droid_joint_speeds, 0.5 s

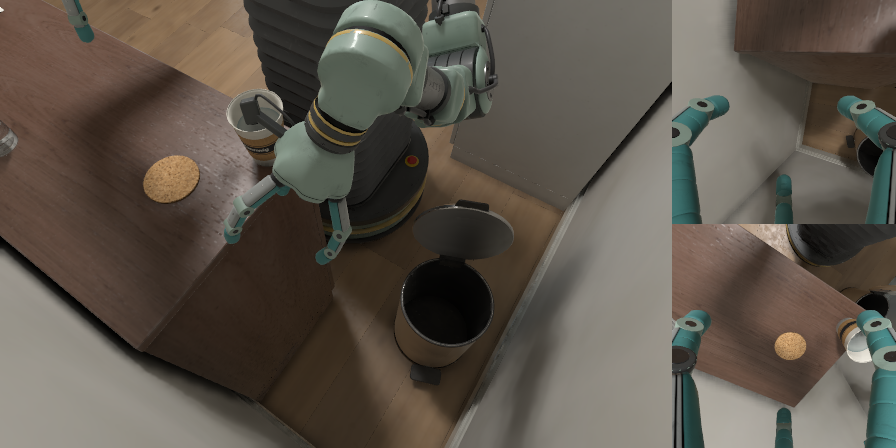R joints 110 20 -92 93 -109 114 126, 483 -51 1127, 0 0 -100, 0 100 0, 142, tips 0 -82 147, 71 41 147, -71 41 147. L joints 46 31 -4 97 103 -139 105, 599 323 1009, 45 -27 -85, -77 -60 -22, 114, tips 0 64 147, 56 -33 147, -56 -33 147. Torso joints 392. Camera 750 545 1480, -35 -31 -88, -56 82 -6

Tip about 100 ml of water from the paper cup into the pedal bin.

[0.12, 0.56, -0.09, 0.33, 0.00, 0.07, -0.27, 0.00, 0.000, 0.000, 0.000, 0.000, 0.000, 0.000, 0.000, 0.000, 0.000, 0.47, 0.25, -1.05, 0.30, 0.49, 0.03, 1.11, 0.23, 0.000, 0.001, 0.000, -0.003, 0.002, 0.000, 0.003, 0.000, 0.000, -0.001]
